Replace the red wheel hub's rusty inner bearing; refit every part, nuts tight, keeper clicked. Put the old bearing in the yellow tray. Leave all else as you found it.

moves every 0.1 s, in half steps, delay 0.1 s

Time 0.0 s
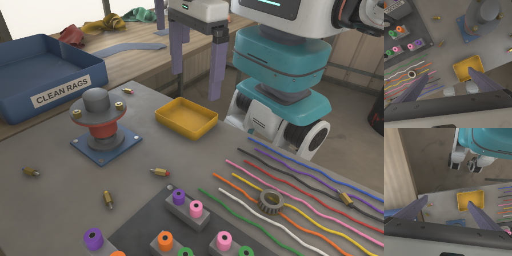C538 R487563451500600500557500418128e464508522 L503566381500600500443500582128e566505340

hold
R500504500 L500504500
R500518500e500518500 L500518500e500518500
R500534500e500536500 L500534500e500536500
R500546500e500546500 L500548500e500546500
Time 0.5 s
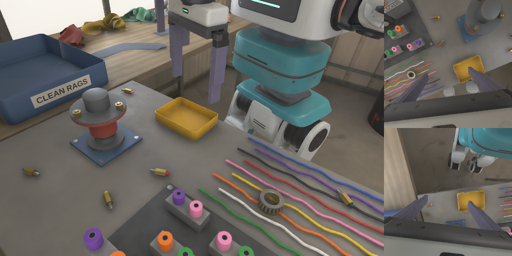C538 R487568451500600500557500418128e463512522 L503572381500600500443500582128e566509340

R500552500e498548501 L500552500e499548498
R500550500e498544501 L500548500e499544498
R500540500e500538500 L500540500e500538500
R500536500e500538500 L500536500e500538500
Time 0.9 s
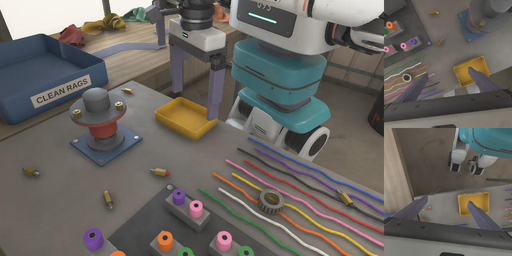C538 R487577451500600500557500418128e463522522 L503581381500600500443500582128e566519340

R500534500e500536500 L500534500e501536502
R500524500e502532499 L500524500e501532502
L500510500
R500500500
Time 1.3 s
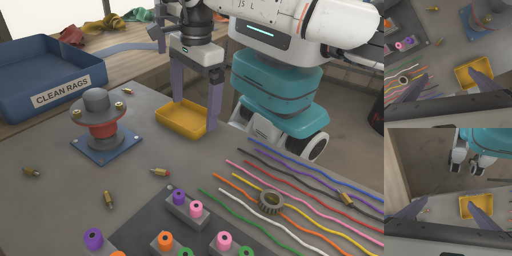C538 R487582451500600500557500418128e464528522 L503586381500600500443500582128e566525340

hold
hold
hold
B498500500
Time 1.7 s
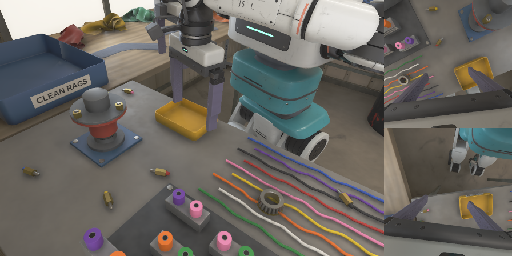C538 R487582451500600500557500418128e463528521 L503586381500600500443500582128e566525340

B491500500
B479500500
B465500500
B453500500
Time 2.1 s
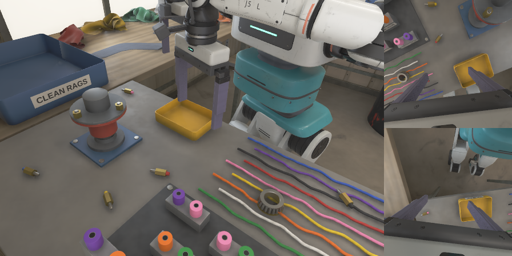C538 R496583458500600500557500418128e470528526 L512586387500600500443500582128e573525345

B445500500
B440500500
B438500501
B440500501
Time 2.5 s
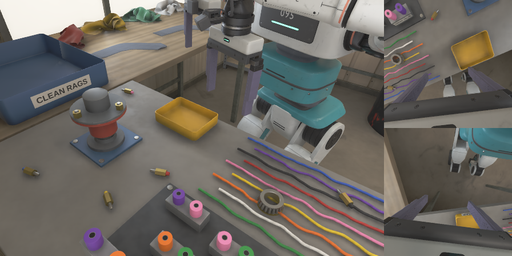C538 R515582471500600500557500418128e491528541 L531586400500600500443500582128e594525360

B444500500
B451500500
B461500500
B474500500
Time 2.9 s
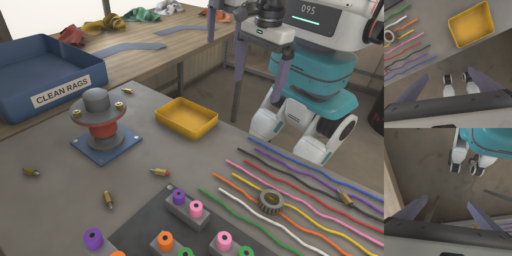C538 R535582484500600500557500418128e509528553 L551586414500600500443500582128e612525372

B487500500
B497500497
B501500490
B501500480
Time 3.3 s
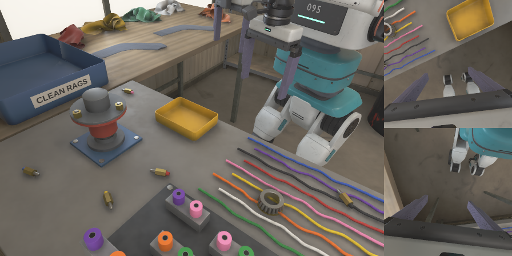C538 R536582486500600500556500417128e513528557 L551586415500600500444500583128e613525374

B500500469
R501500502 B500500459
L499500503 B499500451
B499500443
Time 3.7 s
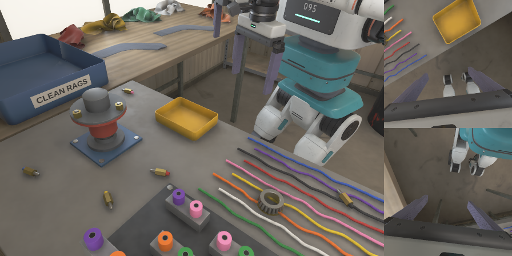C538 R535582497500600500546500411128e521528570 L542586425500600500454500589128e599525377

R501500502 B500500436
L498500501 B500500431
B500500427
R501500502 B500500423
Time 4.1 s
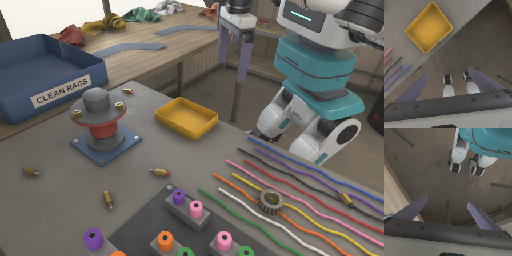C538 R539582519500600500524500403128e539528591 L528586448500600500476500597128e576525386

B500500421
B500500420
B500500421
B500500423
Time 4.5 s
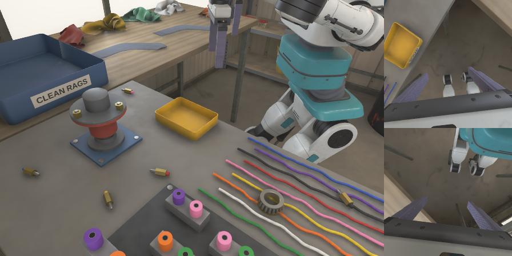C538 R546582538500600500503500400128e565528609 L521586470500600500497500600128e551525402

B500500427
B500500432
B500500438
B500500445
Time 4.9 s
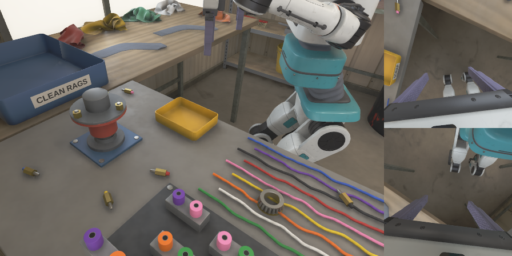C538 R558582554500600500482500402128e591528620 L518586493500600500518500598128e534525420

R499500498 B500500453
B500500462
L499500498 B500500472
B500500482
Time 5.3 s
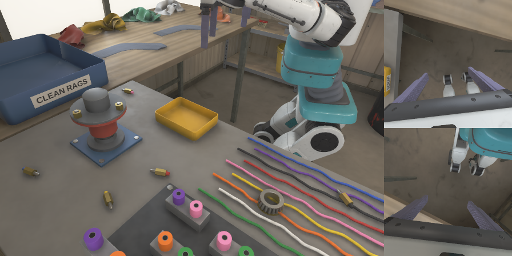C538 R565582562500600500470500405128e606528624 L519586507500600500530500595128e526525432

B500500492
R497500499 L501500497 B502500501
B506500510
B511500519
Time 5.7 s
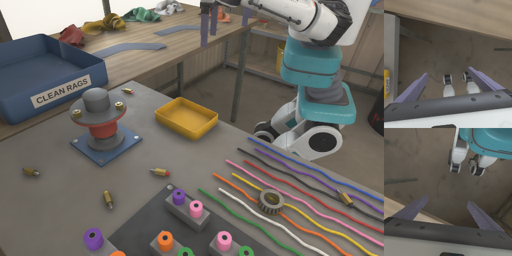C538 R563582562500600500470500405128e605528624 L518586506500600500529500596128e524525432

B517500527
L497500499 B522501535
B526501543
R499500498 B530501550
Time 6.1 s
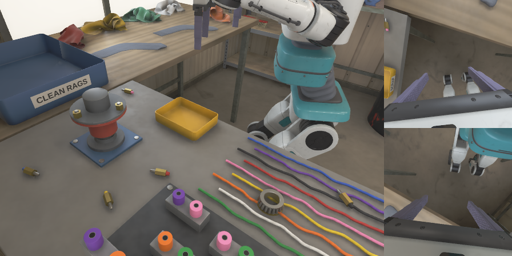C538 R546582557500600500481500402128e583528623 L507586496500600500518500598128e523525424

R499500498 B534502556
L499502498 B537502562
B540502568
B543503572
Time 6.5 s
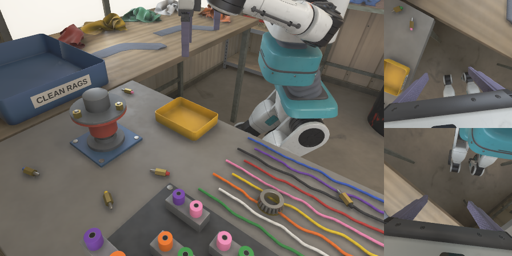C538 R523582545500600500498500400128e544528616 L495586479500600500501500600128e522525409

B546504576
R499500498 B548504579
B549503581
B549503581
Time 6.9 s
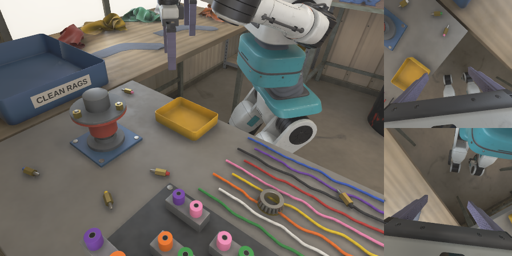C538 R493583523500600500522500402128e497528596 L481586451500600500478500597128e525525390

B549504581
B548504581
B548504580
B546503577
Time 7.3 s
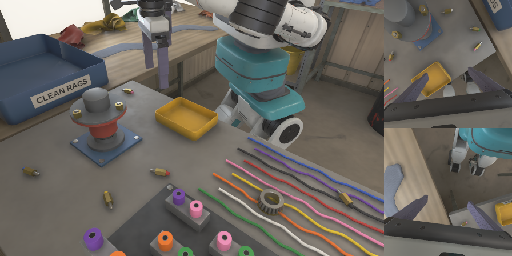C538 R467582488500600500548500412128e455528565 L475586417500600500452500588128e533525372

B544503574
B542503570
B539502565
B536502559
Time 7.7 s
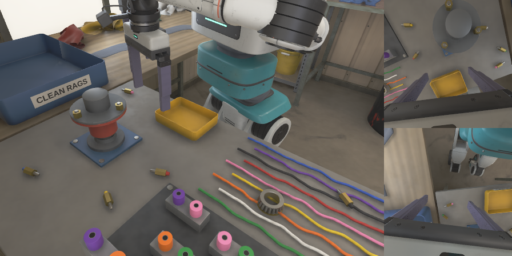C538 R455583462500600500563500423128e425528530 L476586393500600500436500577128e543525358

L501498502 B532502553
B528501546
B523501539
L499500503 B518500531
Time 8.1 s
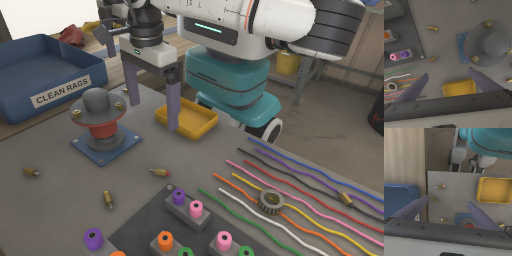C538 R449583438500600500575500433128e410528503 L481586374500600500425500566128e551525350

B513500523
R499500503 B509500514
L499498503 B504500506
hold
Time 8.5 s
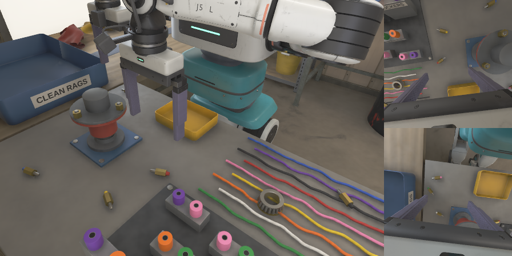C538 R448583433500600500577500436128e406528494 L482586370500600500423500564128e554525348

hold
hold
R500500500
hold
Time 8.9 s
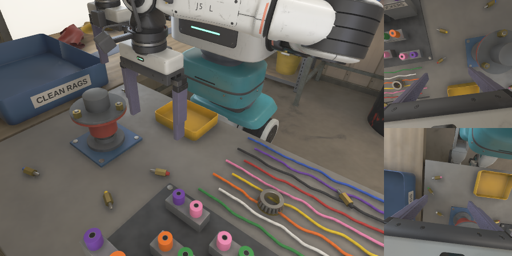C538 R448583433500600500577500436128e406528495 L482586370500600500423500564128e554525348

hold
R499488498500504500500 L511494495
R499476492500512500460 L527486486
R497472477500532500460 L548472475
R494474466500554500460 L565462468
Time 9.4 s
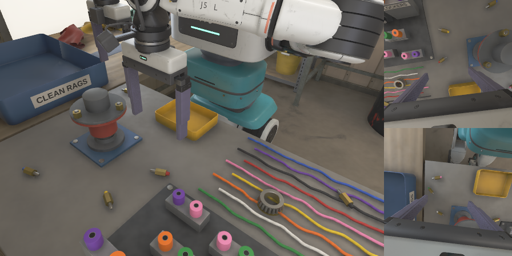C538 R447578431500600500569500427128e407526493 L488582367500600500423500564128e560525347

R492480456500574500500 L576456463
R490486447500584500460e515470465 L582454458
R489490444500586500460e517470464 L584452457
R489490444499588503460e517474464 L584452457
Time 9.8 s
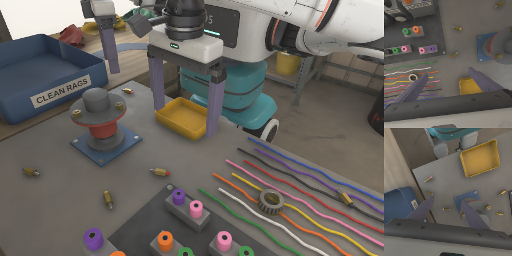C538 R445575422501600500524500403088e409520485 L503574359499600500423500564128e577524346

R490490446499588503460e517476464 L584452457e576488515
R490488446498588501460e518476466 L584452457e575480522
R490488446498588501474e521478467 L584452457e571476528
R488490446498588501500e522478465 L582454458e566476532
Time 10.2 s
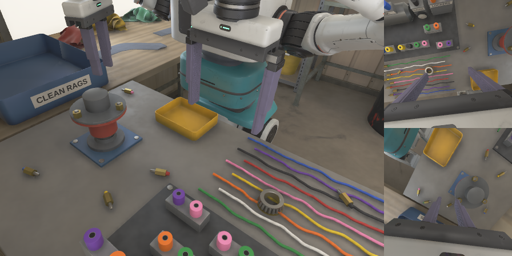C538 R442572409500600501451501413028e414515477 L523562348499600500423499564128e594521350

R490490446498588501500e524480464 L577454462e558476534
R490490446498588501500e525480463 L570458465e548478531
R490490446500588500500e527482462 L554470473e531488521
R487488445498588501500e531482461 L533482481e519492514
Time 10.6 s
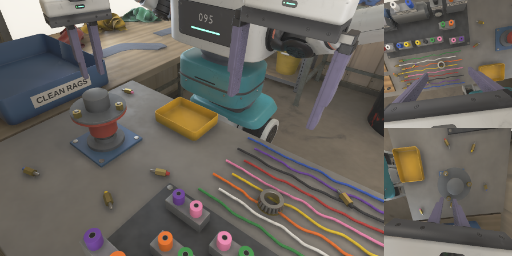C538 R440570397500600501407501462028e419511468 L538553341499600500423499564128e605517356

R487490445498588501500 L516492491
R490490446498588501500
R490490447498586501500
R491494449500582500500
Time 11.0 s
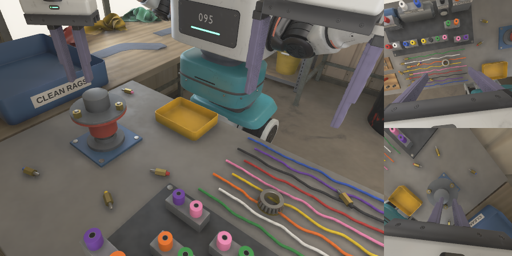C538 R437568385500600500404500527028e426509459 L540552339500600500423500564128e606516357

R491508458500568500500
R494522470499550503500
R497528484499528503500
R499530494
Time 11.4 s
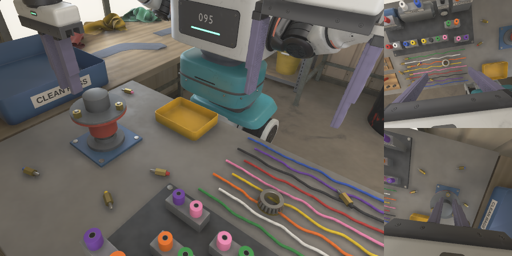C538 R435571378500600500421500561028e430510452 L540552339500600500423500564128e606516357

R500520500
hold
hold
hold
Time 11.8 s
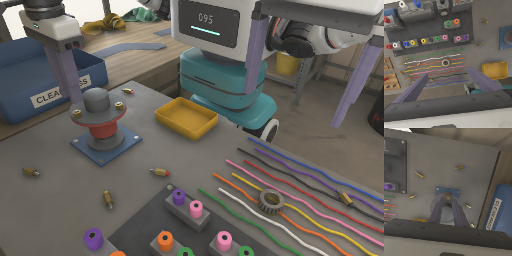C538 R435574378500600500422500562028e429511452 L540552339500600500423500564128e606516357

hold
R498514501499502498500
R496530502
R496542502
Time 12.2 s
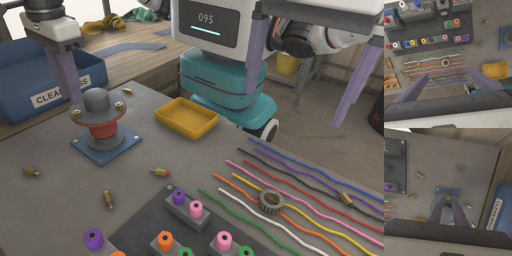C538 R435578378500600500422501563028e428512453 L540552339500600500423500564128e606516357

R499544498e496508500
R502538499e497506499
R502528499
R498518501
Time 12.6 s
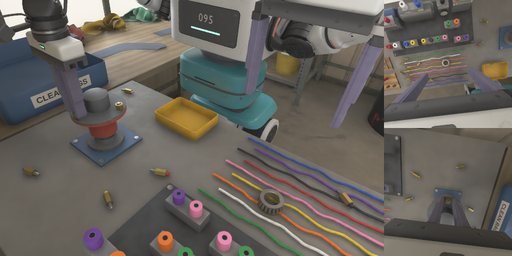C538 R435585378500600500422500563028e426514453 L540552339500600500423500564128e606517357

hold
hold
R502498499500500500472
hold
hold
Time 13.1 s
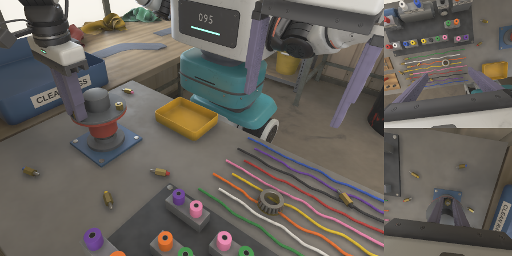C538 R435586378500600500422500563016e426515453 L540552339500600500423500564128e606516357

R500500500
hold
hold
R500500500500474500500
R500500500500442500500
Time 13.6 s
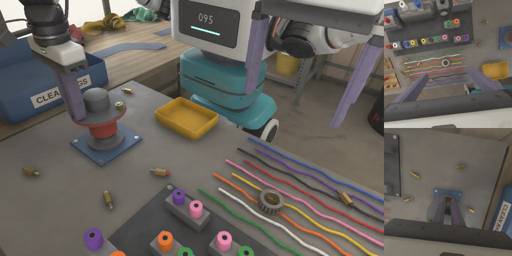C538 R435586378500600500421500561016e426515453 L540552339500600500423500564128e606516357

R500500500500416500500
R500500500500400500500
R500500500498394501500
R500500500498392501500
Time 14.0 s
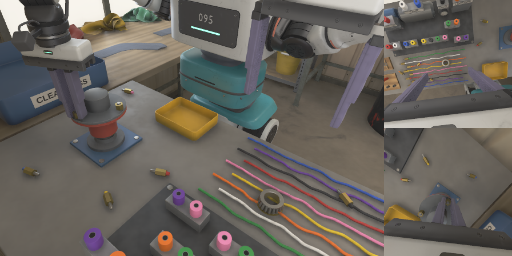C538 R435586378500600500401500490016e424519452 L540552339500600500423500564128e606516357

R500500500500392500500e494512501
R500500500500392500500
R500500500500390500500
R498500501500390500500
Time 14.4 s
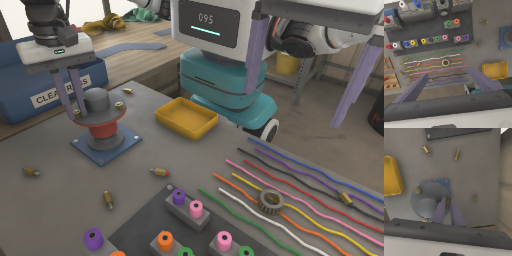C538 R435586378500600500440500420016e422522452 L540552339500600500423500564128e606516357

R498500501500390500500
R498500501500392500500e497508499
R500500500500392500500
R499500498500390500500
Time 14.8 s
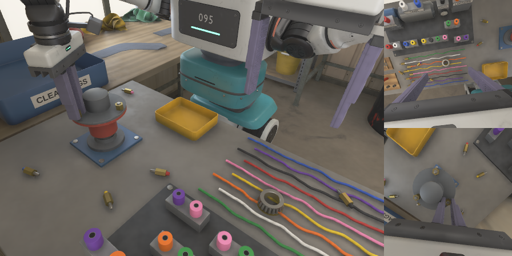C538 R435586378500600500517500401016e422524452 L540552339500600500423500564128e606517357

R499500498500390500500
R499500498500392500500
R499500498500392500500
R499500498500394500500e499504498
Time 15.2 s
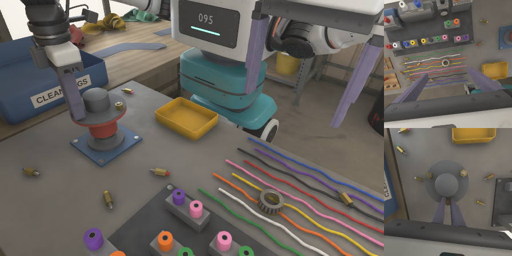C538 R435586378500600500584500446016e421528451 L540552339500600500423500564128e606517357

R499500498500410500500
R499500498500430500510
R499500498500460500507
hold
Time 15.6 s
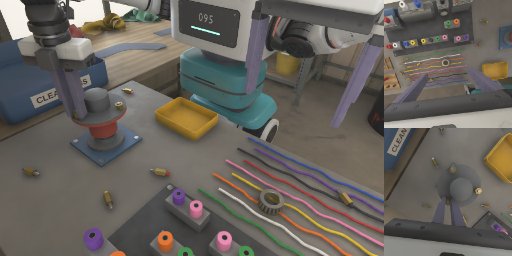C538 R435586378500600500600500493016e420528451 L540552339500600500423500564128e606516357

hold
R500500500500506500500
R501500502500534500500
R501500502500568500500
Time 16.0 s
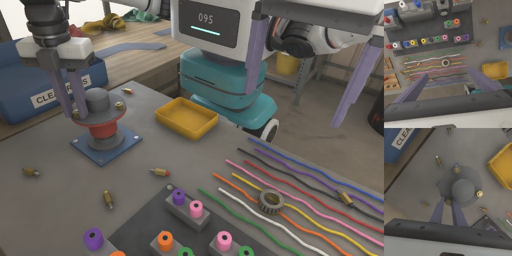C538 R435586378500600500599500485023e420528451 L540552339500600500423500564128e606516357

R500500500500594500500
R499500498500606500500
R502500499500610500500e504484505
R502500499499610498500
